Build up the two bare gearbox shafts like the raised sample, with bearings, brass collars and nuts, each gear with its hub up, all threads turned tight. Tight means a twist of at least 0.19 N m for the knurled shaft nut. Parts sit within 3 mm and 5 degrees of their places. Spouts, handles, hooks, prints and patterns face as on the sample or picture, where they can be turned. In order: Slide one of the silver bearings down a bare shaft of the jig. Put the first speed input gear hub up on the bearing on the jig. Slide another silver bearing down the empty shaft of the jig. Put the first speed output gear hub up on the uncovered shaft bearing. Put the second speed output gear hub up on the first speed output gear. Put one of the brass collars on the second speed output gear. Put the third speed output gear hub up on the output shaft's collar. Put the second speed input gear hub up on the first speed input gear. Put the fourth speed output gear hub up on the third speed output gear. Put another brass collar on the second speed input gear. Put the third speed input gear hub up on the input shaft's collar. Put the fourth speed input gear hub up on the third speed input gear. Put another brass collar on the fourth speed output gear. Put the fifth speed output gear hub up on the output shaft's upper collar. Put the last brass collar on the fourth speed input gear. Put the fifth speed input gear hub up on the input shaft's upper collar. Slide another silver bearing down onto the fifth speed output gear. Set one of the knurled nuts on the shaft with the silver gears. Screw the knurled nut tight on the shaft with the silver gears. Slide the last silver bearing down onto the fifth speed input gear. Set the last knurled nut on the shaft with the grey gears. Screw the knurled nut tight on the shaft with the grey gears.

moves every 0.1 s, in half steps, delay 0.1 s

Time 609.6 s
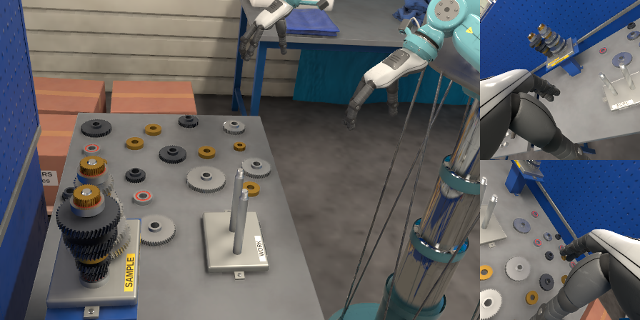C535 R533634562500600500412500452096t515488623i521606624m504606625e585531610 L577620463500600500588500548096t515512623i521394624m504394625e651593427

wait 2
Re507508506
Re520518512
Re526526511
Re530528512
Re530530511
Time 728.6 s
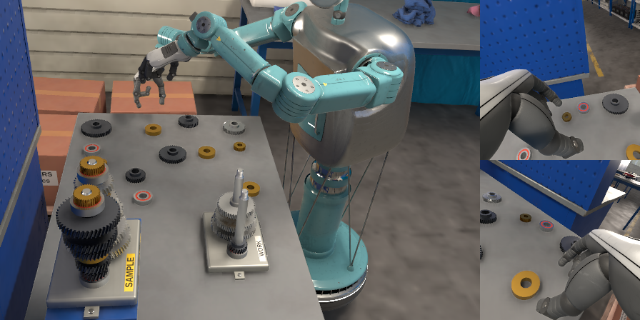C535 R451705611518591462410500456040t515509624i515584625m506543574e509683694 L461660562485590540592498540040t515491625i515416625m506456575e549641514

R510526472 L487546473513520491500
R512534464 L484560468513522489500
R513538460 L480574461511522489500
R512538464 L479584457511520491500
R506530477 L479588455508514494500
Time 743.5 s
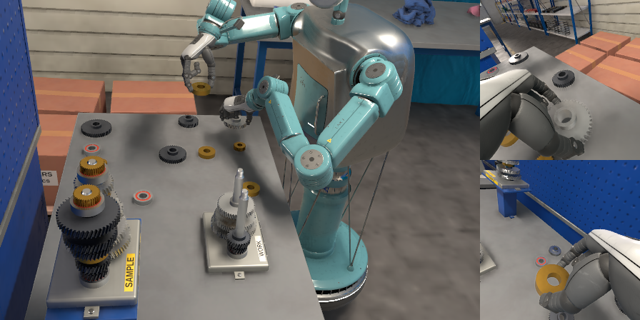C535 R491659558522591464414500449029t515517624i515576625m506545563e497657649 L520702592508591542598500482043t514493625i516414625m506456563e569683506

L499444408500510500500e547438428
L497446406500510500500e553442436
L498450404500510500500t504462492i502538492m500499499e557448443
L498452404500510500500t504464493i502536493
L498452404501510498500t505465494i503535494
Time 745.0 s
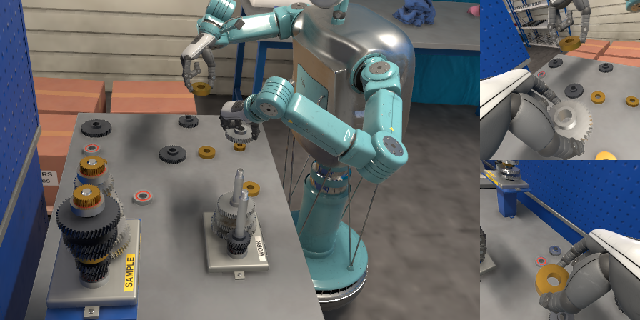C535 R491659558522591464414500449029t515517624i515576625m506545563e497657649 L518668516518590539590501457044t515493625i514414625m506455562e595656482

L497468399498510499500t504461492i505538492
L495472399498510499500e463466506
L495480399498510499500t503461492
L497492408498508499500t503463493i503537493
L498504425499508498500t503464494i503536494
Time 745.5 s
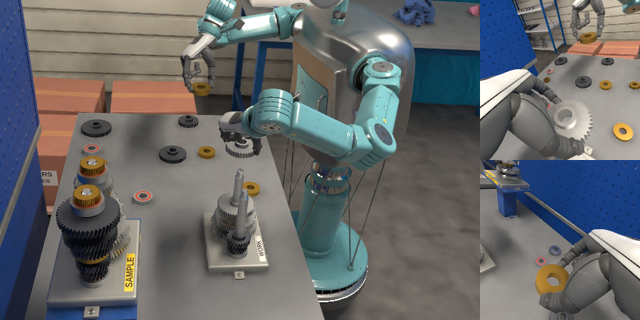C535 R491659558522591464414500449029t515517624i515576625m506545563e497657649 L518663487521590538586502448044t515493624i514414625m506455562e585649484

L499516452497508497500t503466494i504534494
L498520477496508499500
L500516492
hold
hold
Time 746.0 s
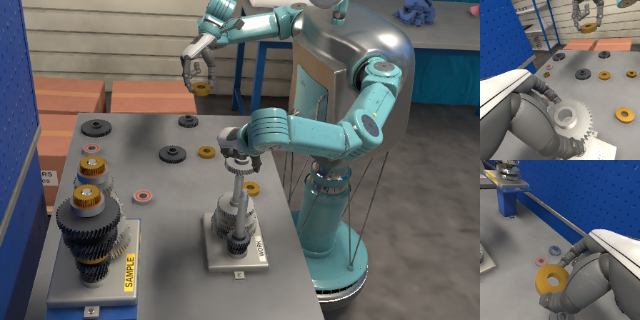C535 R491659558522591464414500449029t515517624i515576625m506545563e497657649 L518666482523591536583501444044t515493624i516413626m506455562e580647486

hold
hold
L498508501
L496518501500502500500
L496526501
L498530501
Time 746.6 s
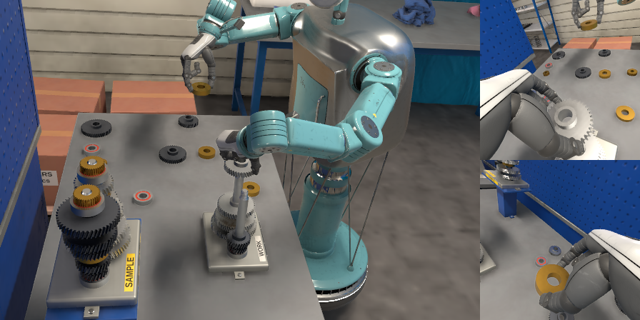C535 R491659558522591464414500449029t515517624i515576625m506545563e497657649 L517670483524591535583500444044t515493624i516413626m506455562e580648487

L500534500
L500536500
L499546502
L499554502
L500558500t503463494i502534494
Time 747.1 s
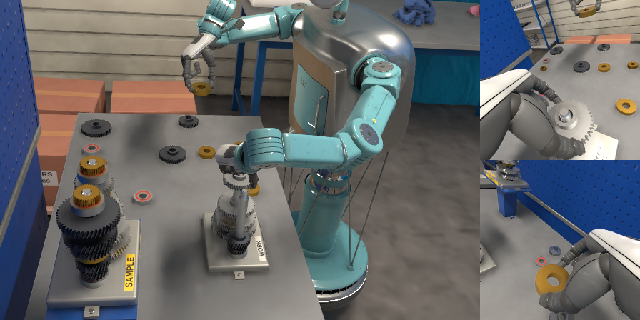C535 R492659558522591464414500449029t515517624i515576625m506545563e497657649 L517680482524591535583500444044t515494624i516414626m506455562e582654486

L498554499
L498538501
L498524501t502472497i502527497
L499512502t500490500i501509500
Lt499500500i501499500
